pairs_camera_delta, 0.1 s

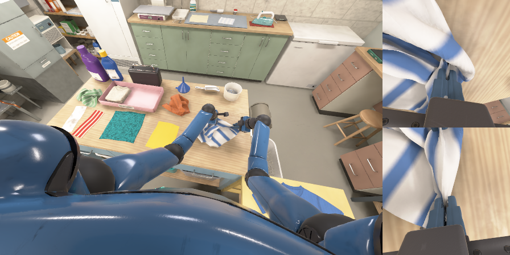R 308 -8 897, -36 11 93, 20 -96 19, 7. L 177 -41 919, 36 25 90, 20 -96 19, 4. Base. Camera 798, 0 -53 -85

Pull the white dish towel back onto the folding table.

R: position x=+0 y=+0 z=+0 grip=-1 | L: position x=+0 y=+1 z=+0 rotation rx=-0.1 ry=+0.0 rz=+0.0 grip=+16 | base forward=+0 left=+0 turn_left=+0.0
